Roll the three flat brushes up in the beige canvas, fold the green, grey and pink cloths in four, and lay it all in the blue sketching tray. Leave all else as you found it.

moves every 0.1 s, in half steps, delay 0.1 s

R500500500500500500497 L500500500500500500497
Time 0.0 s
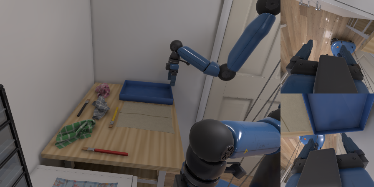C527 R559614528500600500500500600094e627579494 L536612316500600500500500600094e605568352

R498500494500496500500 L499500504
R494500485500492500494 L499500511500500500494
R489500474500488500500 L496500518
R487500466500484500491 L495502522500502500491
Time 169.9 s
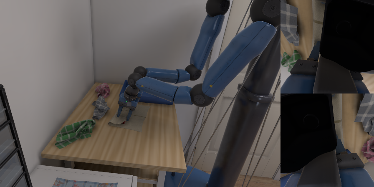C527 R493643491477597504405476521044e585586507 L487642463477597504595524479045e570581420

hold
hold
R500498500
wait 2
R502494499 L502494499
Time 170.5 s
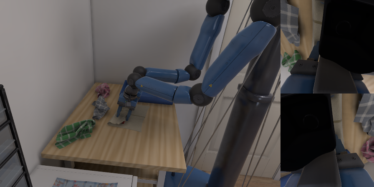C527 R492643491477597504405476521044e584586507 L486642463477597504595524479045e569581421

R502488499 L502488499
R504484499 L504484499
R506482498 L506482498
R506484498 L506486498
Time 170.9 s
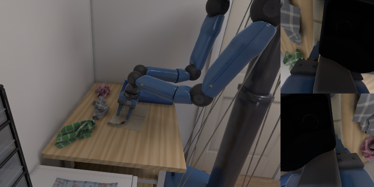C527 R493640491477597504405476521044e584586507 L487640463477597504595524479045e570581420

R506490498502500499492 L508490500500500500492
R512494497501500498500 L512494499499500498500
R517498495499500496484 L517498495499500496484
R524502496498500492500 L521500494500500492500
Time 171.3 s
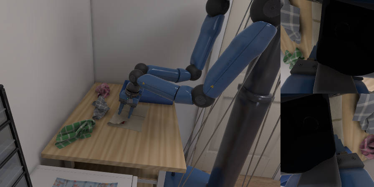C527 R495638490478597505405477521044e585587507 L489638462478597504595523479045e571582420

R528502495497500488476 L528502495499500488479
R529502492497500488500 L530502494497500488500
R527502493497500488493 L528504495497500490492
R521502494497500490500 L521504494498500492500
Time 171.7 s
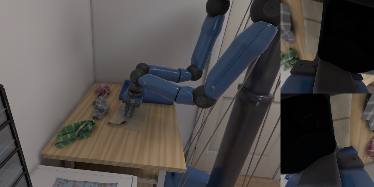C527 R501638489485599503403485521014e586587507 L495638461485599503597515479014e572582419

R514504496498500494500 L515504496498500492500
R508506500 L508506498
R502508501 L500508500
R498512501 L498510501
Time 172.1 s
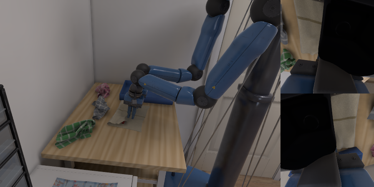C527 R504640489489599502403489521013e587587507 L497639460489599502597511479013e573582419

R496514501 L498514501
R496514501 L498516501
R498514501 L496514501
R498510501 L496510501
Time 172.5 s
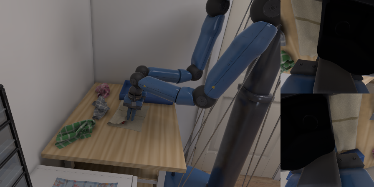C527 R503643489489599502403489521013e587587507 L497643460489599502597511479013e572582419

R498508501 L498506501
L500502500
hold
hold
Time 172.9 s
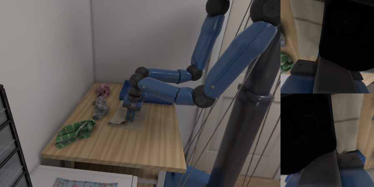C527 R502644489489599502403489521013e587587507 L497644460489599502597511479013e572582419

L500500500
R500502500 L500502500
R500504500 L500504500
R500506500 L500504500
R500506500500500500497 L500504500
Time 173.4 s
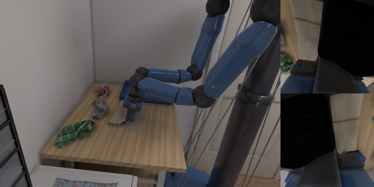C527 R502644489489599502403489521013e586587507 L497644461489599502597511479013e572582419

R500506500500500500493
R500506500499500498505 L500504500499500498505
R502506499499500496500 L502506499499500496500
R504506499499500496520 L504506499499500496510
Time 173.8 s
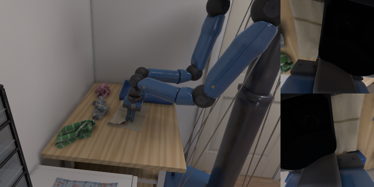C527 R503645489490599502403490521003e586587507 L497645460490599502597510479013e572582420

R506504498499500496500 L508504498499500496500
R508506498498500494520 L510506497499500496506
R510506497 L508506498499500496500
R510506499499500496505 L508504498499500496505
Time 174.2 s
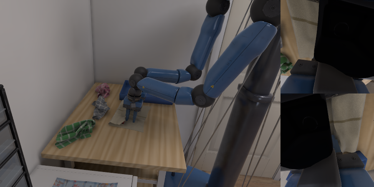C527 R503645488493600501403493521028e585587507 L497644460492600501597508479028e571582420

R508506500 L507504496
R508506498499500498506 L508504498499500498505
R508504498 L508504498
R508506500499500498505 L508504498499500498505
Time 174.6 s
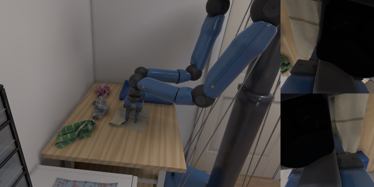C527 R505645488494600501402494521038e586587507 L499645460494600501598506479038e571582420

R508506500 L508504498
R508506498501500498505 L508504498499500498506
R508506498 L508504498
R508506500499500498505 L508504498499500498505
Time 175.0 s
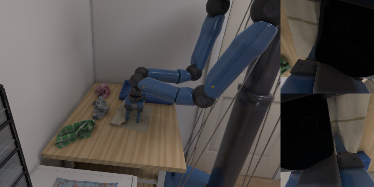C527 R506645488496600501402496521048e586587507 L500645460495600501598505479048e572582419

R510506499 L508504498
R508504500500500500506 L508504498499500498505
R508504498 L508504498
R506504498 L505504497
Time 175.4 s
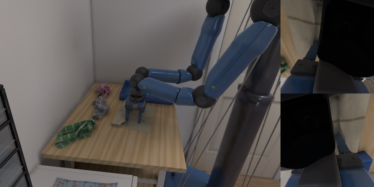C527 R507645488496600500402496521058e587587507 L501645460497600501598503479058e572582419

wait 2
L502504499
hold
R502506501500500500504 L504504499500500500505
R504506501
R508506498500500500509 L506506498500500500509
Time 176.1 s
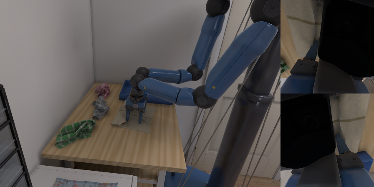C527 R508645488496600500402497521058e587587507 L502645459497600501598503479058e573582419

R508508498 L508506498
R506508500500500500505 L510506497498500501514
R508508500 L507506496
R508508500500500500505 L507506496500500500504
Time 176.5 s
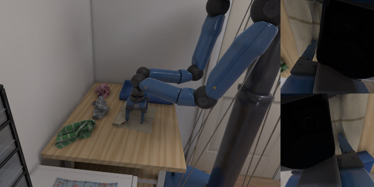C527 R509645487497600500402497522071e588587508 L503645459497600500598503479072e573582419

R506506500
R506506498500500500504 L508506498500500500505
R508506498 L508506498
R508506500500500500505 L508504498500502500505
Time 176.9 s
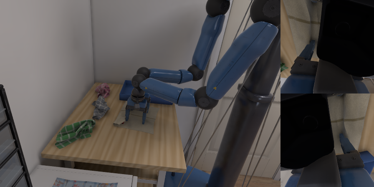C527 R510645487498600500402498522080e588587508 L504645459497600500598503479080e574583418

R508506500 L508504498
R508504498500500500505 L506506498500500500505
R508504498 L506506498
R506506500501500502505 L508504498500500500505
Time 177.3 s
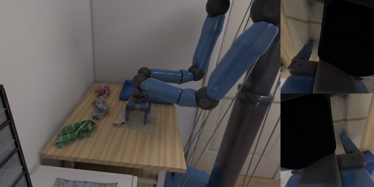C527 R511645487498600500402498522089e589587508 L505645459498600501598502479089e575583418

R506506500 L510504497
hold
R504506499
hold
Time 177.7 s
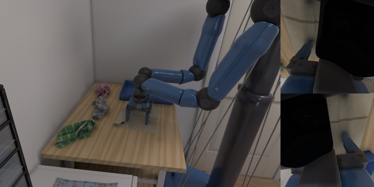C527 R512645487498600500402498522094e590587508 L506645458498600501598502479094e576583417

hold
R502504499500500500497 L501502498500500500497
R502502499500500500493 L501498498500500500493
R504496499 L502494499
R504492499502500499500 L502490499
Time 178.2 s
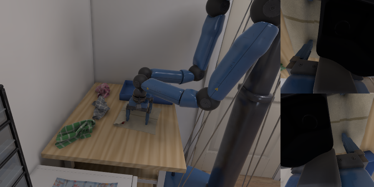C527 R512645487498600500402498522093e590587508 L506645458498600500598502479094e576584417

R502490499 L502490499
R502490499500500500488 L504490499500500500488
R508490500 L508490498
R516488498499500498488 L513488495500500500488
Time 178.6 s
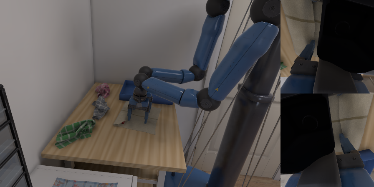C527 R513643486498600501402498522075e591587508 L507643458498600500598502479075e577584417

R526488497 L522488490
R536488497499500498489 L531488486499500498489
R540488496 L535490483
R542490495499500498488 L535492483499500498488
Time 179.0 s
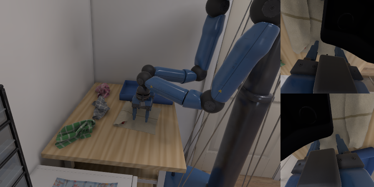C527 R518640486499600500402499522052e595588509 L511640456499600500598501479052e581585415

R538494494 L533492485
R534496495500500500497 L530496488499500498496
R530502494 L527502491
R526506495499500498496 L525504493500500500497
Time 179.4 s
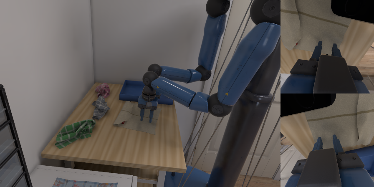C527 R527639485500600500402500522037e602588511 L519638453500600500598500479036e587587411

R524510496 L526510495
R521512494500500500496 L524512496500500500496
R521514494 L521514494
R519512495500500500496 L517514495500500500496
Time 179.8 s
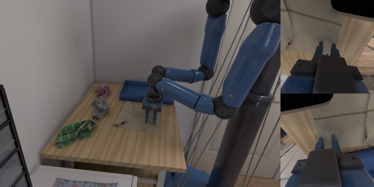C527 R532641484500600500402500522029e606588513 L524640452500600500598500479029e592587409

R514510496 L514512496
R508508498 L508506498
R504504499
L500502500
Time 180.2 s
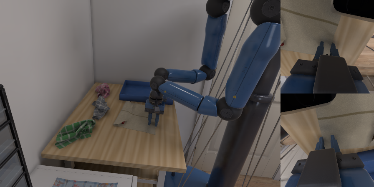C527 R535643483500600500402500522025e608588514 L527643451500600500598500479025e594588407

hold
hold
R500502500 L501502502
R498506501 L499506502
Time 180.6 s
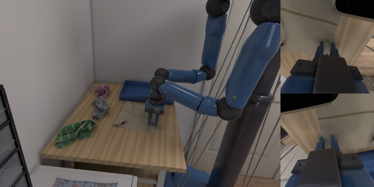C527 R535643483500600500402500522025e608587514 L527643451500600500598500479025e594588407

R498508501500498500500 L497508503
R498506501 L496506501
R500504500 L498504501
hold
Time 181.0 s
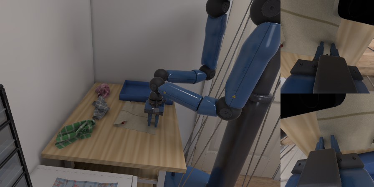C527 R535645483500600500402500521025e608588514 L527645451500600500598500479025e594588407

hold
hold
R500502500
R500504500 L500502500
R500506500 L500504500
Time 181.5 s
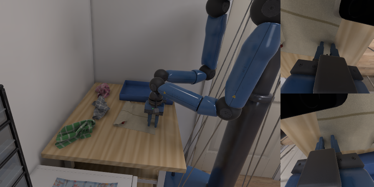C527 R535645483500600500402500521025e608588514 L527645451500600500598500479025e594588407

R500508500
hold
L500504500
R500506500500500500496 L498504501499500498496
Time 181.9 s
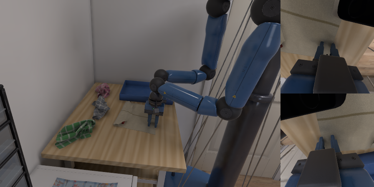C527 R535645483500600500402500521025e608587514 L527645451500600500598500479025e594588407

R498506501 L496504501
R496506501500500500490 L496504501500500500490
R494506502500500500490 L496504501500500500490
R494506502 L494504500500500500497
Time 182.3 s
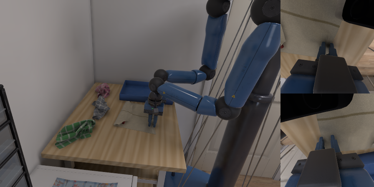C527 R535645483500600500402500521021e608588514 L526645452500600500598500479015e593587408

R494506502500500500497
R494506502500500500495 L496506501500500500497
R494506502500500500495 L494506502
R494506502500500500490 L494506502500500500497
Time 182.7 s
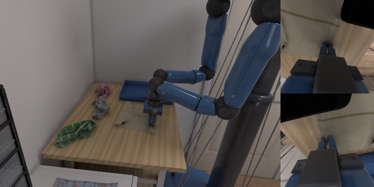C527 R534645483500600500402500521015e607588514 L525645452500600500598500479009e592587408

R492506502 L494506500
L496506499500500500504
R494506502500500500494 L494506500
L496506501500502500495
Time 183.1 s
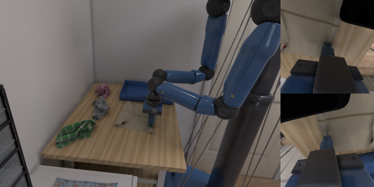C527 R533645483500600500402500521002e607588513 L525645452500600500598500479002e592587409

R497506503
L498506501
hold
hold
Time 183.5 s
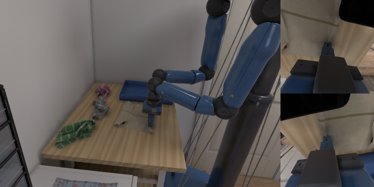C527 R533645483500600500402500521002e606588513 L524645452500600500598500478002e591587409

R498508501
hold
hold
hold
hold
hold
L498504501
hold
L498506501
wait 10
L498504501
hold
L498506501
hold
hold
hold
R498510501
hold
R498508501
hold
hold
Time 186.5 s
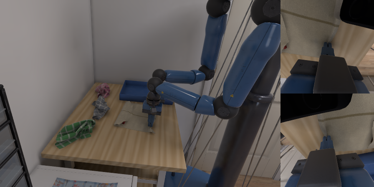C527 R533645483500600500402500521002e606588513 L524645452500600500598500478002e591587409

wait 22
L500504500
R501508502 L502504499500498500500
R502508501 L504504499
R508506500500498500500 L512502499500498500500
R513506501500496500500 L518500499499496498500
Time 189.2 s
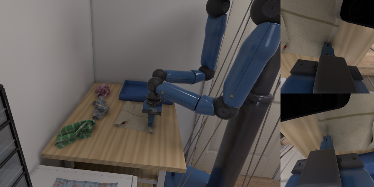C527 R533645483500600500402500521002e607588513 L524645452500600500598500479002e592587409

R519504501500496500500 L522500498499496498500
R523502500500496500500 L524498498500496500500
R523500500500496500500 L529496499500494500500
R523498500500494500500 L529494499500494500500
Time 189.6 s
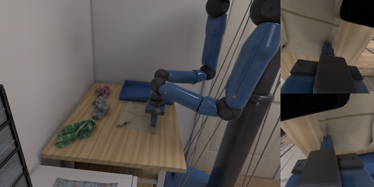C527 R536645483500600500402500518002e610587515 L529645452500600500598500482002e595588407

R523496500500494500500 L528494497500494500500
R522494498500494500500 L528496497500494500500
R520494499 L527496499500494500500
R518496499500496500500 L525496500500494500500
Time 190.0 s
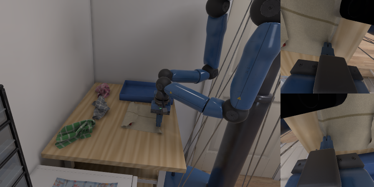C527 R541644483500600500401500514002e614587517 L535643451500600500599500486002e599588404

R516496500500496500500 L522496498500494500500
R515498500500496500500 L518496497
R510498499 L512498499499498498500
R506498498500498500500 L508500500499498498500
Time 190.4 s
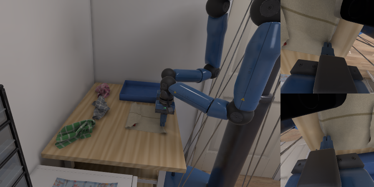C527 R545643483500600500401500511002e616586519 L540643451500600500600500490002e602588401

L504500501500498500500
hold
hold
R494488502 L494488500
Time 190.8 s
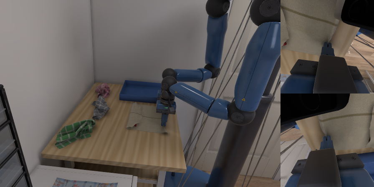C527 R545643483500600500400500510002e617586519 L541642451500600500600500491002e603588401

R488474501 L486474502
R480466501 L480466501
R476464502 L476464502
R474466503 L474466503
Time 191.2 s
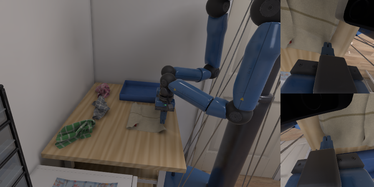C527 R543638483499600500400500510002e615586518 L538638451500600500600500491002e601588402

R474468503 L472468503
R474470503 L472470503
R472472503 L472470503
R470474504 L469472502
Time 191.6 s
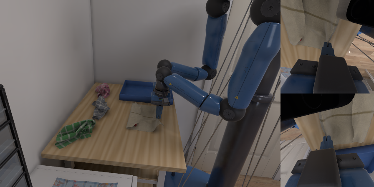C527 R537631484500600500401500510002e610587515 L532631452500600500600500491002e596588406

R468474504 L468476502
R466478503 L466478503
R464482503 L466482505
R462484504 L466486505
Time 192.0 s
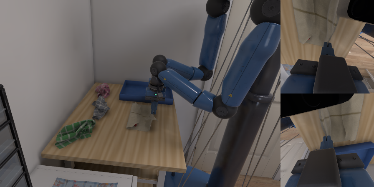C527 R530626485500600500400500510002e602588512 L525625452500600500600500491002e590587410

R462486504 L464486503
R458488505 L464486503
R454488506 L462490504
R453490504 L460490504
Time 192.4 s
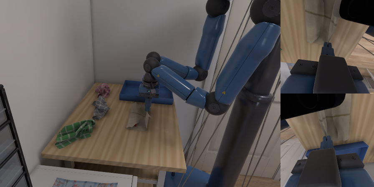C527 R521622486500600500401500510002e594588509 L517622453500600500600500491002e583586414

R453492504 L460492504
R452494506 L462494504
R454496506 L459496502
R456500505 L459500502
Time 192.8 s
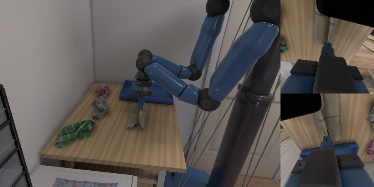C527 R510621487500600500400500510002e584586507 L509620454500600500600500491002e576583417

R455502503 L460504504
R455506503 L458508505
R456512505 L456510505
R458514505 L456514505
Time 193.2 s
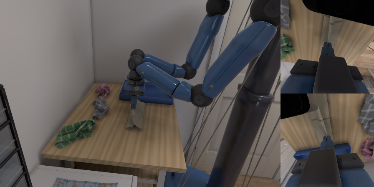C527 R501621488500600500400500510002e576584505 L499621455500600500600500491002e568581419

R460516504 L458516505
R460518504 L459518502
R462518504 L461518502
R464522503 L464522503
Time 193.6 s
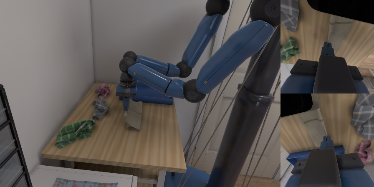C527 R491625489500600500400500510002e568582504 L490625456501600500600499491002e561577422

R464526503 L464526505
R466528505 L466528505
R468530504 L468530502
R472530503 L471530501
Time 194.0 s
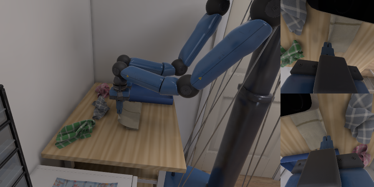C527 R483631489500600500400500510002e562579504 L482631456500600500600499491002e554573424

R476528502 L476528502
R482526501 L482526503
R484524502 L486526502
R488524501 L486522502
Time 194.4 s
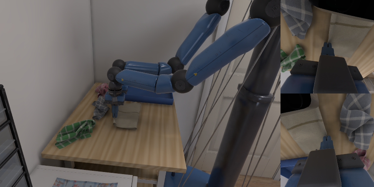C527 R477638490500600500400500510002e556576503 L476637457501600500600499491002e549569425

R490520501 L488520501
R492516500 L492516500
R494510502 L496512499
R498504501
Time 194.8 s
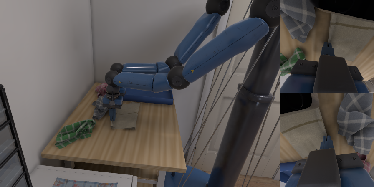C527 R475642490500600500400500510002e554575503 L474642457500600500600500491002e545566427

hold
hold
hold
R500500500500500500505 L500500500500500500510
